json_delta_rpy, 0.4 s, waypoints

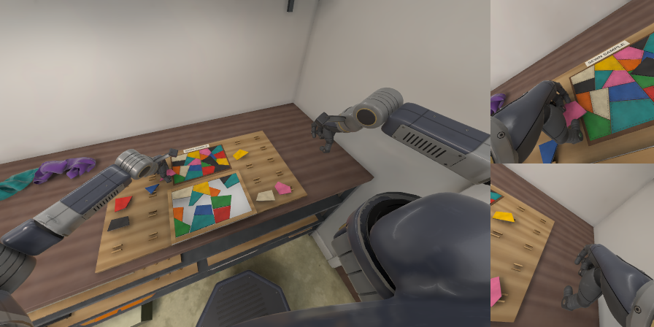R 431 -419 1011, 0 1 -100, 98 -20 0, 32, tips 15 14 109, 16 79 109, 6 44 74, -10 40 66, -22 39 60. L 609 138 855, 0 -13 -99, -99 -11 1, 23, tips 17 -20 107, 17 -72 108, 6 -44 72, -10 -40 64, -21 -39 58. Base. Camera 107 -27 1414, 61 -22 -76, -34 -94 0

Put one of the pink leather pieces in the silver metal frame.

{"right": {"position": {"x": -0.2, "y": 0.0, "z": 0.1}, "grip": 0.34, "thumb": {"thumb_x": -0.1, "thumb_y": -0.2, "thumb_z": 0.0}, "index": {"index_x": 0.0, "index_y": 0.2, "index_z": 0.0}, "middle": {"middle_x": 0.0, "middle_y": 0.0, "middle_z": 0.3}, "ring": {"ring_x": 0.0, "ring_y": 0.1, "ring_z": 0.3}, "little": {"little_x": 0.2, "little_y": 0.0, "little_z": 0.1}}, "left": {"position": {"x": 0.4, "y": -0.3, "z": 19.0}, "rotation": {"roll": 0.1, "pitch": 0.0, "yaw": -0.1}, "grip": 0.22, "thumb": {"thumb_x": 0.0, "thumb_y": -1.0, "thumb_z": -0.2}, "index": {"index_x": 0.0, "index_y": 2.0, "index_z": 0.0}, "middle": {"middle_x": 0.0, "middle_y": 0.0, "middle_z": -0.9}, "ring": {"ring_x": 0.0, "ring_y": 0.0, "ring_z": 0.4}, "little": {"little_x": 0.0, "little_y": 0.0, "little_z": -1.0}}}
